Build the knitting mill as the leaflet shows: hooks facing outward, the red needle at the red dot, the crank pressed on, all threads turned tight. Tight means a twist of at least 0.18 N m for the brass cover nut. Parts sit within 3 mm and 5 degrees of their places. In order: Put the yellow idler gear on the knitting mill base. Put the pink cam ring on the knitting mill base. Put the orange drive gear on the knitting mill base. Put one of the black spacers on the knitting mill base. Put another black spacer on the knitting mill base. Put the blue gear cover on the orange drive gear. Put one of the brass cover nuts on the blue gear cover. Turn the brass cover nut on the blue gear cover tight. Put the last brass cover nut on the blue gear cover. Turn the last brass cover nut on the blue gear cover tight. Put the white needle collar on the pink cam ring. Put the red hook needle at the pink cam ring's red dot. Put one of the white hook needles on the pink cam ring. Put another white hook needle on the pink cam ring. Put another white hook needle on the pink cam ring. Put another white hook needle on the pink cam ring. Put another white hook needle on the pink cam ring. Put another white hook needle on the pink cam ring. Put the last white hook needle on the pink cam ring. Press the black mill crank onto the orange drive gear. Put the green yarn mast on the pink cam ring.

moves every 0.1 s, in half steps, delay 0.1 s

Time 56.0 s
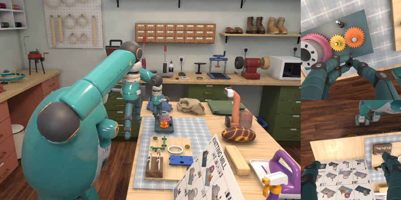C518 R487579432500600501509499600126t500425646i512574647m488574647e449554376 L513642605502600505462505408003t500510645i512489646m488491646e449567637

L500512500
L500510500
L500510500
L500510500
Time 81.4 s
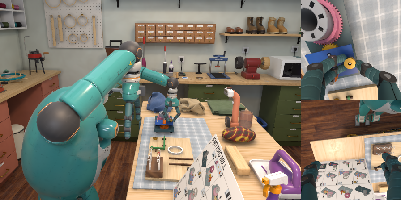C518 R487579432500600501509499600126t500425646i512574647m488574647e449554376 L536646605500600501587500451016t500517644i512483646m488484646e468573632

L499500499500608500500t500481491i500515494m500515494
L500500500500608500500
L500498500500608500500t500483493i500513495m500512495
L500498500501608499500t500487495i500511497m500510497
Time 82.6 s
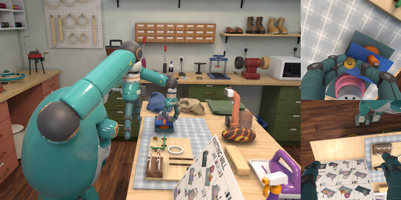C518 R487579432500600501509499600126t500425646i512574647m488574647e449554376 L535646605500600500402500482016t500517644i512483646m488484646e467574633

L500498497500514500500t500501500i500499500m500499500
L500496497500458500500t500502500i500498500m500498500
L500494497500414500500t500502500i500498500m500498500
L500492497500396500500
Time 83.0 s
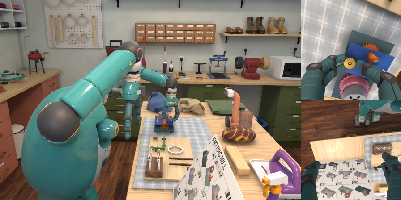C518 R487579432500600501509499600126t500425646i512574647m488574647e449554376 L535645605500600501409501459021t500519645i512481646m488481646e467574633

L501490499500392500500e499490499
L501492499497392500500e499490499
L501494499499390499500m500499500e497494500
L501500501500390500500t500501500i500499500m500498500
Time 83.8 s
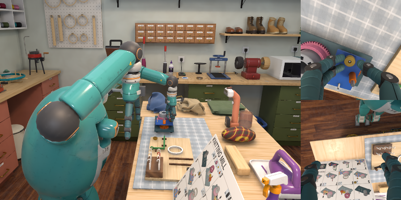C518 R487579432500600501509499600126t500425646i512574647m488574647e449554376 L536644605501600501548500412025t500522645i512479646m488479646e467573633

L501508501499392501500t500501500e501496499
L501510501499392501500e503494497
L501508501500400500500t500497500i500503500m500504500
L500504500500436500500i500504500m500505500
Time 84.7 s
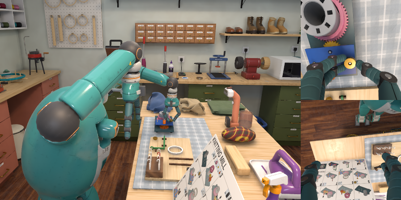C518 R487579432500600501509499600126t500425646i512574647m488574647e449554376 L536646605500600501598500483016t500517644i512483646m488484646e468573632

L500500500500546500500t500477489i500519492
L499500499500586500500t500477489i500519492m500520492
L499500499500604500500t500476488
L499500499501608499500
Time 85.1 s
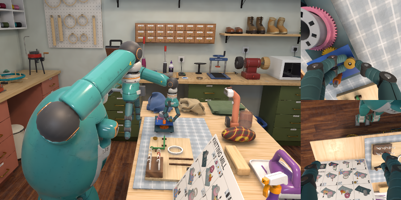C518 R487579432500600501509499600126t500425646i512574647m488574647e449554376 L536646605500600500576500434015t500516643i512484645m488484645e468573632

L499500499501610499500
L499500499500608500500t500477489m500519492
L500500500500608500500e496496501
L499500501500608500500
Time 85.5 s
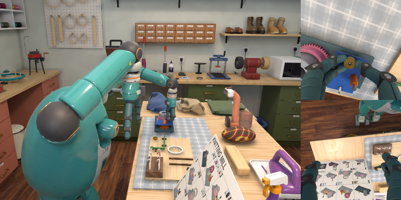C518 R487579432500600501509499600126t500425646i512574647m488574647e449554376 L535646605500600501503501400015t500516644i512484645m488484646e467574633

L499500501500608500500t500478490i500518493
L500500500500608500500
L500500500500608500500
L499500501499610499500t500479490i500517493m500518493
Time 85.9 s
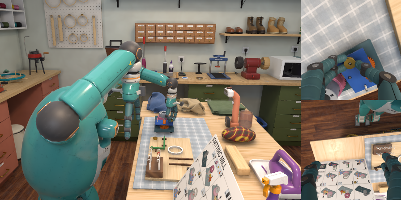C518 R487579432500600501509499600126t500425646i512574647m488574647e449554376 L535646605500600501429500429015t500516644i512484645m488484646e467574633

L500500500499610499500m500517493e496494501
L500500500501600499500t500480491i500516494
L500500500500564500500m500516494
Lt500481491
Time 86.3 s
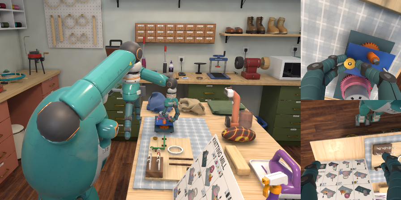C518 R487579432500600501509499600126t500425646i512574647m488574647e449554376 L535646605501600500401501490015t500516644i512484646m488484646e466574633

L500500497500504500500
hold
Lt500486494i500512496m500512496
L501498499t500495499i500504499m500504499
L501496499500492500500t500501500i500499500m500499500
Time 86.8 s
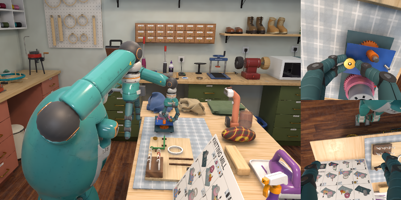C518 R487579432500600501509499600126t500425646i512574647m488574647e449554376 L535646605501600500400501492016t500516644i512483646m488484646e466574633

L500494497500454500500t500502500i500498500m500498500
L500492497500414500500
L501492499500394500500
L500492500499392501500
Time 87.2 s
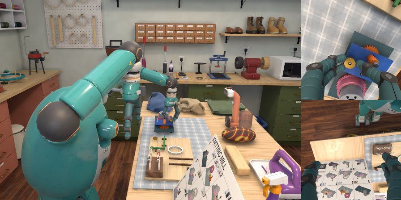C518 R487579432500600501509499600126t500425646i512574647m488574647e449554376 L535645605501600501413501450021t500519644i512482646m488481646e467574633

L500494500499390501500
L500496500500390500500
L503498500500392500500t500502500i500498500m500498500e503492497
L503498500499392501500t500503501
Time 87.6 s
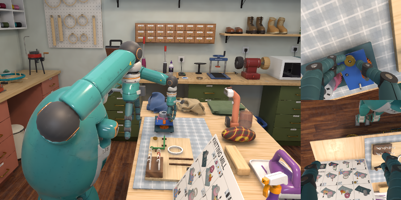C518 R487579432500600501509499600126t500425646i512574647m488574647e449554376 L535643604501600501478501402020t500519644i512481646m488481646e467573633

L503500500500392500500
L501502501500392500500t500502501m500498500
L501506501500392500500i500499501
L501508501499392501500
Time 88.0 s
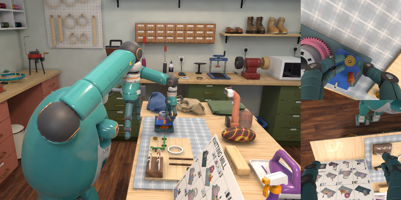C518 R487579432500600501509499600126t500425646i512574647m488574647e449554376 L536644605500600501557500418025t500522645i512480646m488479646e467573633

L501510501499392501500t500501500
L501508501500398500500t500497500i500504500m500503500
L500506500500436500500t500496501i500505500m500504501e503494497
L500502500500478500500t500496500m500504500
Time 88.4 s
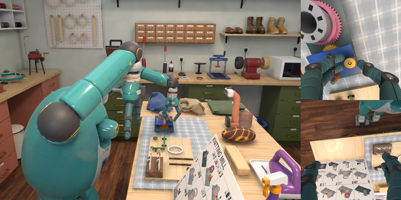C518 R487579432500600501509499600126t500425646i512574647m488574647e449554376 L536646605500600501598500479024t500521645i512480647m488479646e468573632

L500500500t500497499i500503499
Lt500491496i500508497m500506497
Lt500491496i500508497m500507497
L500500500500508500500m500506498
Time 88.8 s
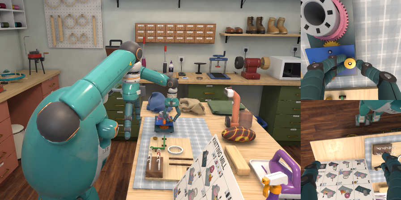C518 R487579432500600501509499600126t500425646i512574647m488574647e449554376 L536646605500600501599500483018t500518645i512483646m488483646e468573632

L500498500500546500500t500489496i500510497m500507498
L499498499500586500500t500488495i500511496m500508497
L499500499501604499500t500487495i500512496m500509497
L499500499501608499500i500511496
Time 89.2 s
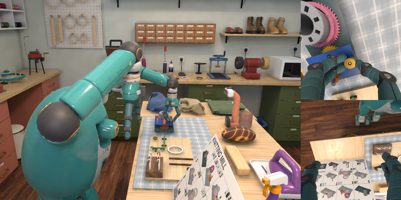C518 R487579432500600501509499600126t500425646i512574647m488574647e449554376 L536646605500600501582500442017t500517644i512483646m488483646e467573633

L499498499500608500500m500508498
L499498499500608500500t500488496
L500500500500608500500t500489496m500507498e496496501
L499500501500610500500
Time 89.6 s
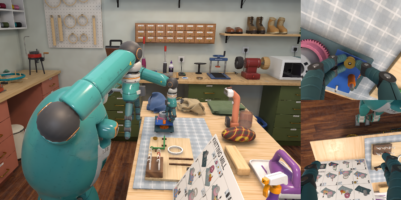C518 R487579432500600501509499600126t500425646i512574647m488574647e449554376 L535646605500600501514501401017t500517645i512483646m488484646e467574633

L500500500500610500500t500490496i500509497m500506498
L500500500500610500500
L500500500500610500500t500491497i500508497
L500500500500608497500t500490496i500509497
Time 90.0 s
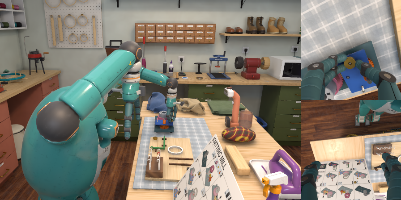C518 R487579432500600501509499600126t500425646i512574647m488574647e449554376 L535646605500600500436500423017t500517645i512483646m488483646e467574633

L500500500500608497500t500489496i500510497m500507498e496494501
L500500500500600500500t500491496i500508497m500506498
L500498500500562500500t500497499i500503499m500502499
L499498499500516500500t500501500i500499500m500499500
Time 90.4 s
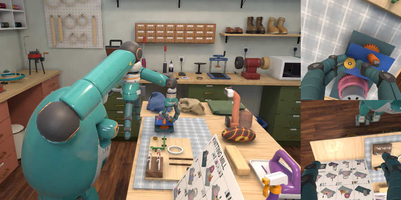C518 R487579432500600501509499600126t500425646i512574647m488574647e449554376 L535646605501600500401501487017t500517645i512483646m488483646e466574633

L500496497500458500500t500502500i500498500m500498500
L500494497499414501500t500503500i500497500m500497500
L501492499499396501500
L501492499500392500500
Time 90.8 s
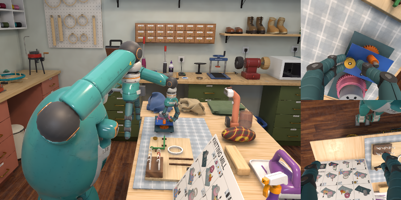C518 R487579432500600501509499600126t500425646i512574647m488574647e449554376 L535645605501600500413500450023t500520645i512481646m488480646e467574633

L501492499500390500500
L500494500499392501500t500501500i500499500
L501498501499392501500m500499500e503494497
L503500500500392500500i500499500
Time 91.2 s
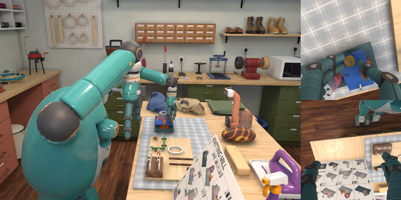C518 R487579432500600501509499600126t500425646i512574647m488574647e449554376 L535643605500600500478500403025t500521645i512480647m488480646e467573633

L503500500500392500500t500501500
L500504500499390501500
L501506501499392501500
L501508501500392500500
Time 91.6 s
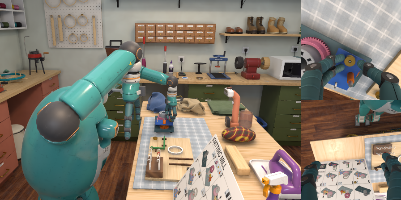C518 R487579432500600501509499600126t500425646i512574647m488574647e449554376 L536644605501600500557500418026t500522645i512479647m488479646e467573633

L501508501501392501500e503494497
L501508501499398501500t500497500i500504500m500503500
L501504501500438500500t500496500i500505500m500504500
L499504501500478500500
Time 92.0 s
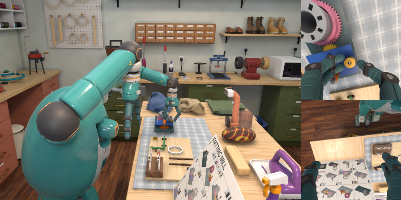C518 R487579432500600501509499600126t500425646i512574647m488574647e449554376 L536646605500600500598500479024t500521645i512480647m488480646e468573632

Lt500497499i500503499
Lt500489495i500509496m500508497
Lt500484493i500513495m500512495
L500500500500508500500m500511496
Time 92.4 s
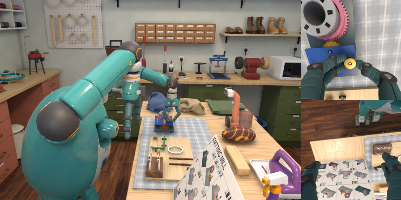C518 R487579432500600501509499600126t500425646i512574647m488574647e449554376 L536646605500600500599500483017t500517644i512483646m488484645e467573632

L500498500500546500500t500485494i500513496m500511496
L500498497501588499500t500485494i500513495
L500500497501606499500t500484493i500513495m500512496
L499498499500608500500t500484494
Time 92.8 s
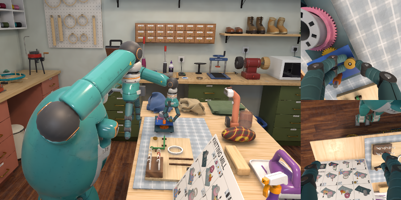C518 R487579432500600501509499600126t500425646i512574647m488574647e449554376 L536646605500600501575500434016t500517644i512484646m488484645e467573633

L499498499500608500500t500485494
L499500499500608500500
L499500499501608499500t500486494i500512496m500511496e496494501
L497500500501608499500t500487495i500511496m500510497
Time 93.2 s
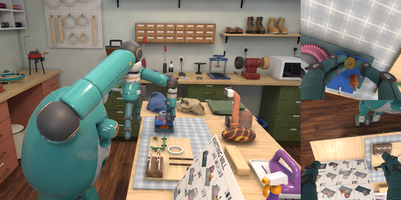C518 R487579432500600501509499600126t500425646i512574647m488574647e449554376 L535646605501600501503501400016t500517644i512484646m488484646e467574633

L497500500500610500500t500488495
L497500500500610500500m500509497
L499500501500608500500t500489496i500510497
L499500501500608500500
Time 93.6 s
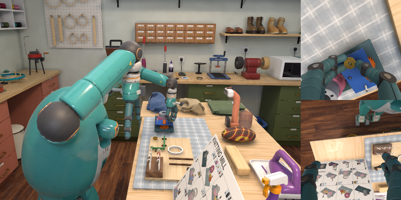C518 R487579432500600501509499600126t500425646i512574647m488574647e449554376 L535646605501600500429501430016t500517644i512484646m488484646e467574633

L499500501500608500500
L499500501500600500500t500489496m500508497
L500500500500564500500t500490496i500509496e503494497
Li500509497
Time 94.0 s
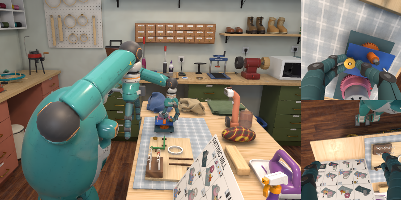C518 R487579432500600501509499600126t500425646i512574647m488574647e449554376 L535646605500600500401500490017t500517644i512483646m488484646e467574633

Lt500491497m500507498
L500500500500500500500
hold
Lt500493497i500506498m500506498
L499498499t500497499i500502499m500502499
L499496499500492500500t500501500i500499500m500499500
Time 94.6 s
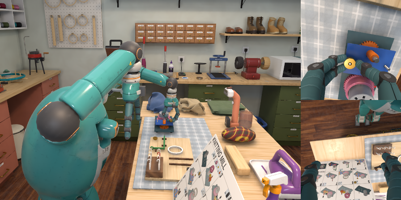C518 R487579432500600501509499600126t500425646i512574647m488574647e449554376 L535646605500600500400500491017t500518645i512483646m488483646e467574633

L500494497500454500500t500502500i500498500m500498500
L501492499500414500500t500503500i500498500m500498500
L501492499500396500500
L501492499500392500500
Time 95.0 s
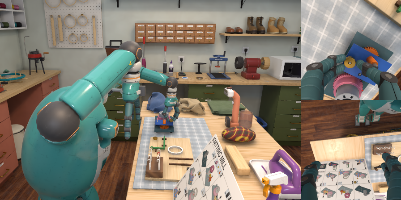C518 R487579432500600501509499600126t500425646i512574647m488574647e449554376 L535644605501600500419501441023t500520645i512481646m488481646e467573633

L501494499500392500500i500498500m500499500
L501496499499392501500t500501500
L500498500499390501500m500498500
L501500501500392500500e503494497
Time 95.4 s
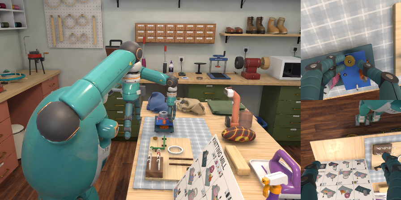C518 R487579432500600501509499600126t500425646i512574647m488574647e449554376 L535643604500600500488500401025t500521645i512479646m488480646e467573633

L501500501500392500500t500501500
L503502500500392500500
L501506501500392500500
L501508501500392500500
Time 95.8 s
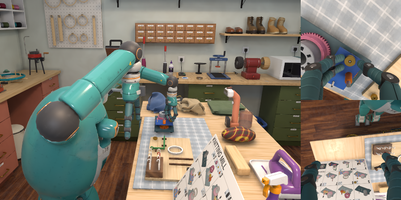C518 R487579432500600501509499600126t500425646i512574647m488574647e449554376 L536644605500600501565500424026t500522645i512479646m488479646e467573633

L501508501500392500500
L501508501499400501500t500497500i500504500m500503500
L500506500499436501500m500504500e501496499
L500504500i500504500
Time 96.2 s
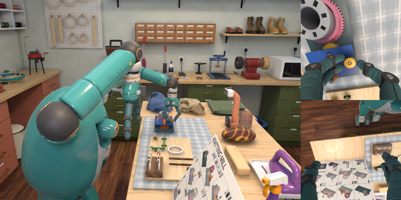C518 R487579432500600501509499600126t500425646i512574647m488574647e449554376 L536646605500600500598500481023t500520645i512481647m488480646e468573632

Lt500498500
Lt500488495i500510496m500509496
Lt500484494i500513495m500512496
L500500500501508499500t500488495i500511496m500509497
L500498500501546499500t500487495i500512496m500510497
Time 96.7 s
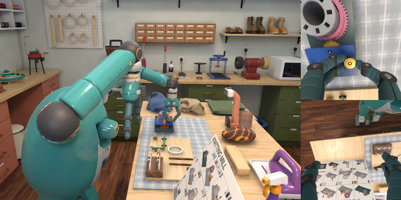C518 R487579432500600501509499600126t500425646i512574647m488574647e449554376 L536646605500600500598500482016t500517644i512483646m488484645e468573632

L500498500500586500500t500485493i500514495m500512496
L499500499500604500500t500485494i500513495m500511496
L499500499500608500500t500484494i500514495m500512496
L500498500500608500500
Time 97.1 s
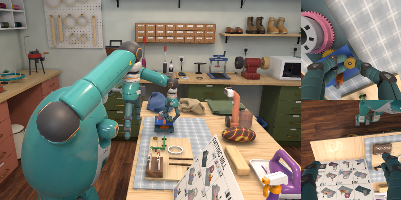C518 R487579432500600501509499600126t500425646i512574647m488574647e449554376 L536646605500600501568500427016t500517644i512484646m488484645e468574633

L500500500500608500500e496496501
L500500500500608497500
L500500500500608497500
L500500500500610500500t500483492i500515494m500513495
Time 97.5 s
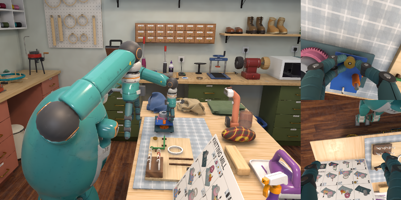C518 R487579432500600501509499600126t500425646i512574647m488574647e449554376 L535646605501600501493501400016t500517644i512484646m488484646e467574633

L500500500500610500500t500484493i500514495m500512496
L500500500500610500500t500485493i500513495m500511496
L500500500501608499500e501496499
L500500500501608499500t500486494m500510496
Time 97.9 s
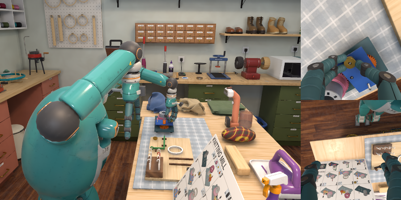C518 R487579432500600501509499600126t500425646i512574647m488574647e449554376 L535646605500600500422500438016t500517644i512484646m488484646e467574633

L500500500500600500500t500490496i500509497m500508498
L500498500500564500500t500496499i500503499m500503499
L500498497500516500500t500501500i500499500m500499500
L500496497500458500500t500502500i500498500m500498500
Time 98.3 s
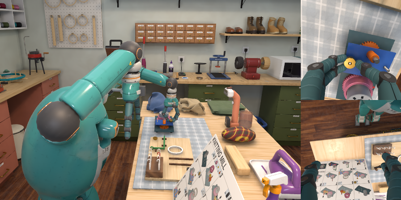C518 R487579432500600501509499600126t500425646i512574647m488574647e449554376 L535646605501600501400501491017t500518645i512483646m488483646e466574633

L500494497499414501500t500502500i500498500m500498500
L500492497499394501500
L501492499500392500500
L501492499500392500500m500500499e499490499
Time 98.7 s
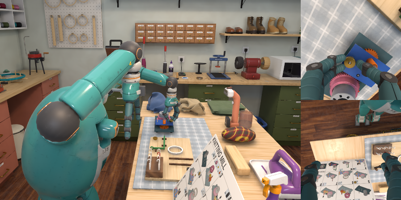C518 R487579432500600501509499600126t500425646i512574647m488574647e449554376 L535645605500600500426500433022t500520645i512481646m488480646e467574633

L501494499500392500500i500499500
L501498501500390500500t500502500i500498500m500499500
L501502501499390501500m500498501
L501500501499392501500
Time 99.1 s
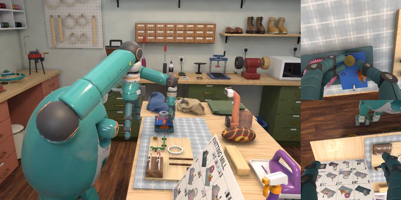C518 R487579432500600501509499600126t500425646i512574647m488574647e449554376 L535644604500600501498501400023t500521645i512480646m488481646e467573633

L501502501500392500500
L501506501500392500500t500501500
L501508501500392500500t500501501m500499500e501496499
L501508501500390500500e503494497
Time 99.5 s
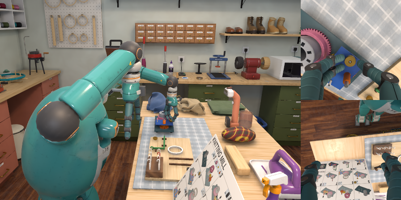C518 R487579432500600501509499600126t500425646i512574647m488574647e449554376 L536645605500600501572500431026t500522645i512479646m488479646e467573633

L501508501500400500500t500497500i500504500m500504500
L500506500500438500500t500499500i500500501m500501500
L500502500500478500500t500488496i500509498m500509498
Lt500497500i500503500m500503500
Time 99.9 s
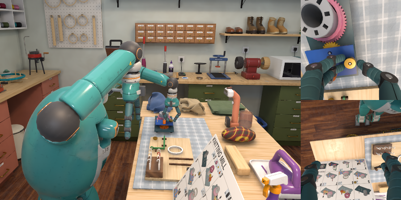C518 R487579432500600501509499600126t500425646i512574647m488574647e449554376 L536646605500600501598500482023t500521645i512480647m488481646e468573632

Lt500489496i500509497m500509497
L500500500t500481491i500516494m500515494
L500500500500508500500t500477489i500518492m500518492
L499500499500546500500t500481491i500515494m500515494
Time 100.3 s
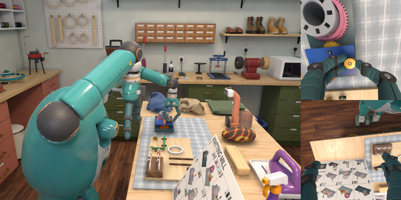C518 R487579432500600501509499600126t500425646i512574647m488574647e449554376 L536646605500600501598500480016t500517644i512484646m488484646e468573632

L499500499500586500500t500481492
L499500499500604500500
L499500499500608500500t500482492i500514495
L499500499500608500500
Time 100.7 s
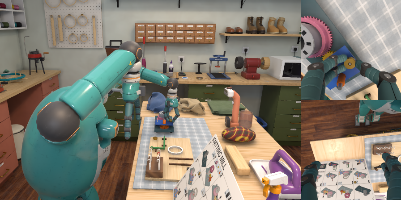C518 R487579432500600501509499600126t500425646i512574647m488574647e449554376 L536646605500600501560500420016t500517644i512484646m488484646e468574633

L499500499500608500500i500513495m500514495e496496501
L497500500501608499500t500483492
L497500500501610499500t500483493m500513495
L497500500500610500500t500484493
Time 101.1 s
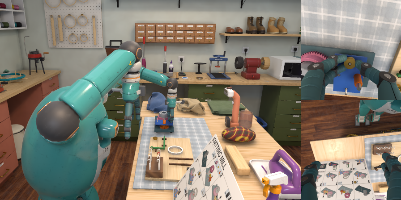C518 R487579432500600501509499600126t500425646i512574647m488574647e449554376 L535646605501600501482501402016t500517644i512484646m488484646e467574633

L497500500500608500500
L499500501500608500500
L499500501500608500500e501496499
L499500501500608500500
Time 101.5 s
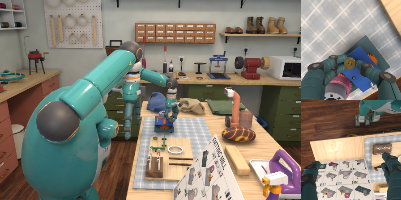C518 R487579432500600501509499600126t500425646i512574647m488574647e449554376 L535646605500600500416501446016t500517644i512484646m488484646e467574633

L499500501500600500500
L500500500500564500500i500512496
L500500500
hold
